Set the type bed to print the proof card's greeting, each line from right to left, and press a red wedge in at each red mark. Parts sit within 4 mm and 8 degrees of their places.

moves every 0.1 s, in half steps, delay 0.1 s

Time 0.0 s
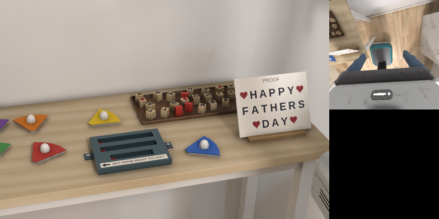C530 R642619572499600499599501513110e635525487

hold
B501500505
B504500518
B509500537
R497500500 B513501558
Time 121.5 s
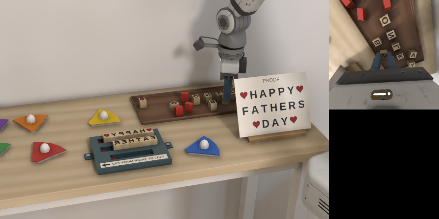C530 R543677574500600500515500599019e583549527

R461458493500532500500
R429480485500558500500
R401496470500582500500
R385500456500598500500
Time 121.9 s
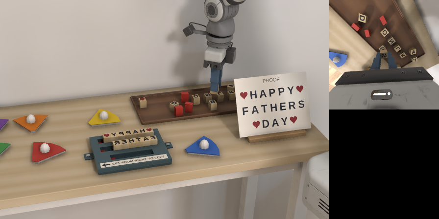C530 R529673571500600500552500585019e577550523

R383500439501604502500
R388500427499606503500
R398500420502604504500
R405498416505604506500
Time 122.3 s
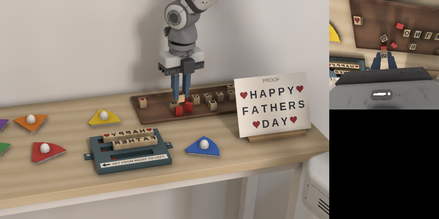C530 R502673554500600502599499515019e565555516

R410500409506602508500
R412498408506602508500
R412498408505604509500
R411500406504606512500
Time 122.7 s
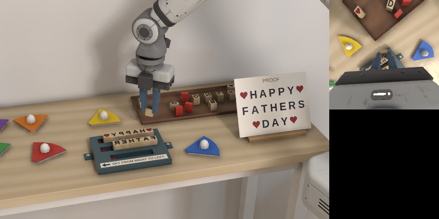C530 R483673534499600507581505441019e555558504

R410502409505602513500
R415502418505596513500
R432508438503574510500
R456516462501548506500
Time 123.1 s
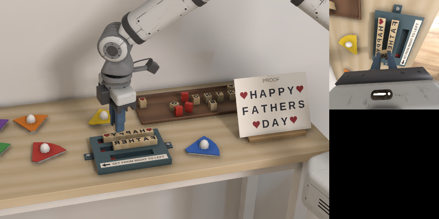C530 R468674519498599512535512407019e546566494

R477514482500526504500
R493506495
hold
hold
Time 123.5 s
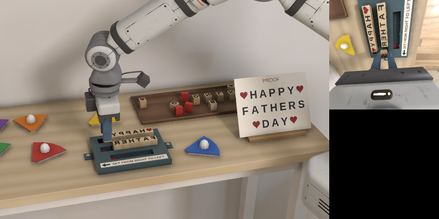C530 R465676517497599512524513404019e544568493

hold
hold
R503514501499500498500
R503528501
R500530500
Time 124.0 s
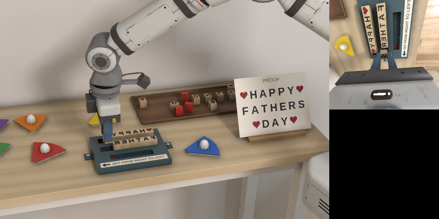C530 R465680517498599512524512404019e543570493

R500524500
R500514500
R500506500
R501502497
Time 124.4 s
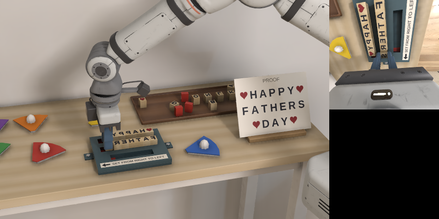C530 R465683517498599512524512404019e542572493

R503502494497500499500
R504504495490500498500
R505508502485500497500
R505512502484500495500
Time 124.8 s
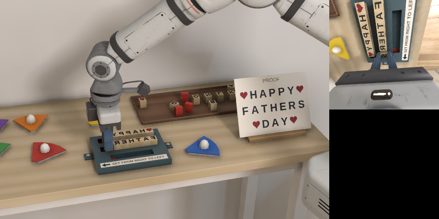C530 R466684517500600504524504403019e541573495

R504512503488500495500
R501506502495500498500
hold
hold
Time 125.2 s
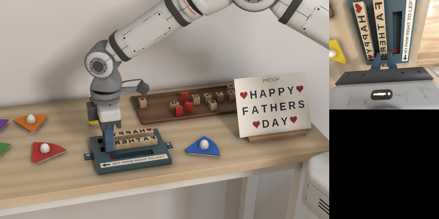C530 R466685517501600500524500403019e541575497

R501502502500500500510
R501502502500500500509
hold
hold
R500500500
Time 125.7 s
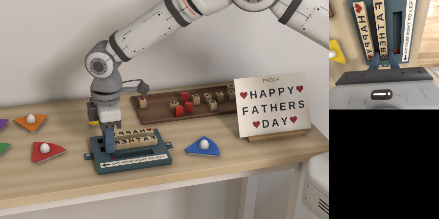C530 R466685517501600500524500403028e541575497

hold
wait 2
R500484500
R503466501
R509442504500502500500
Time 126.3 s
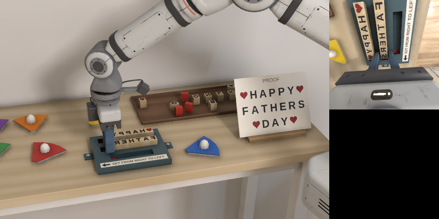C530 R466682517501600500524500403028e542573497

R520424512500504500500
R542430530500508500500
R568450548500512500500
R587476568500518500500
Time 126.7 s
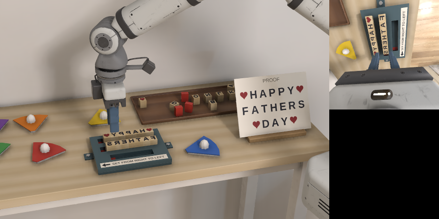C530 R475668523500600500518500402028e551561499

R598492580500520500500
R600500585499520498500
R600500585499520498500
R600500585500522500500
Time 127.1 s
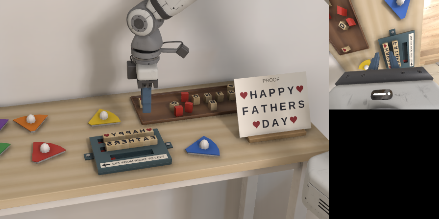C530 R494667539500600499505499400028e562552507

R600498585502522499500
R602498584502522499500
R605500581500520500500
R608500575500520500500
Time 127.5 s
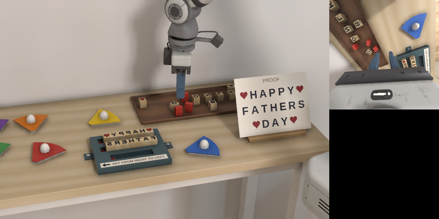C530 R519667560500600500487499401028e574547516

R612500568502522499500
R617504561501522497500
R621510550499520498500
R617526539500518500500
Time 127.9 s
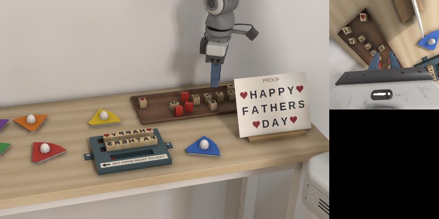C530 R541668571500600499473499404028e587543522

R608540525502518499500
R580538515502514499500
R548528506502508499500
R523516501
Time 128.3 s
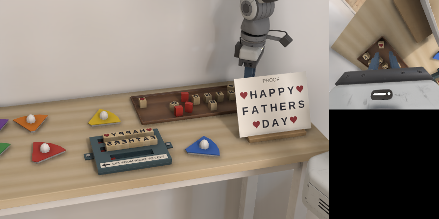C530 R561675576499600500462500408028e593544527

R506506499499500498500
hold
hold
R500506500
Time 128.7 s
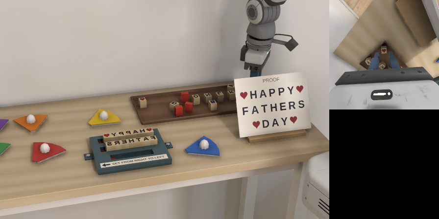C530 R563676576500600500461500408028e593544528

R498514501
R498526501
R498534501
R500534500
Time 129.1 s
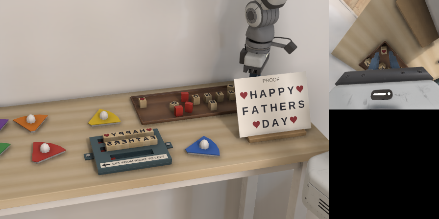C530 R563681577500600500461500408028e591547531

R500528500
R500516500
hold
hold
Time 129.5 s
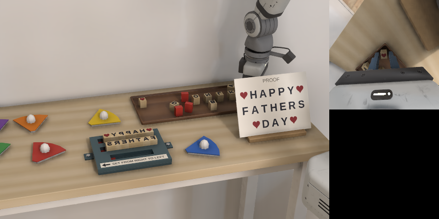C530 R563686577500600500461500408028e590549533

hold
R500500500500500500472
hold
hold
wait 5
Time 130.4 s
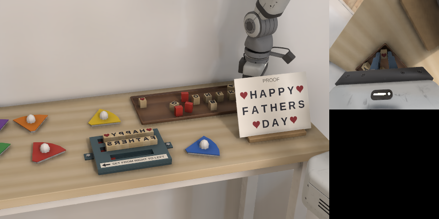C530 R562686577500600500461500408017e590549533

hold
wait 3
R502482499
R500464500
R496448500500496500500
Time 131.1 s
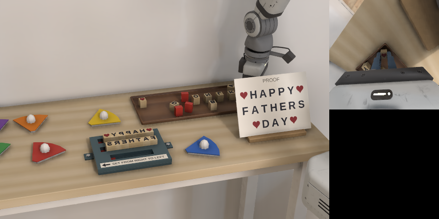C530 R563683577500600500461500408017e591547531

R485444501500490500500
R454458503500472500500
R422480502500454500500
R392498491500436500500
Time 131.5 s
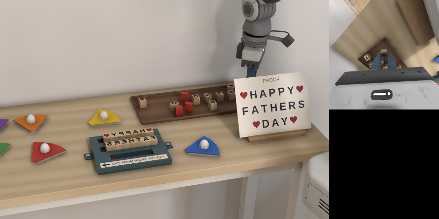C530 R553673577500600500481500402017e589545526

R373500476500422500500
R372500449500416500500
R383500426500416500500
R399498406503416501500
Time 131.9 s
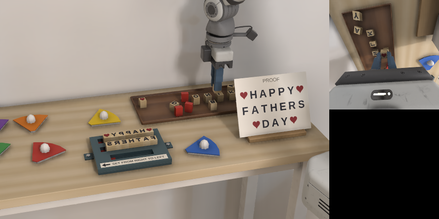C530 R526673567501600500541500409017e575550521

R414500391505416502500
R426500383507416501500
R433500379508416498500
R437498377508418498500
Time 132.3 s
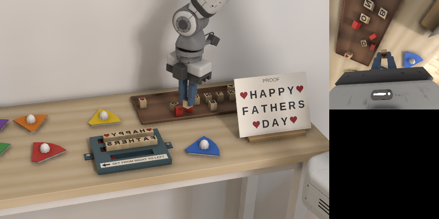C530 R509673543499600506587503451017e567548507

R437500377507418496500
R432500386507420496500
R432504400509428495500
R447512428504448495500
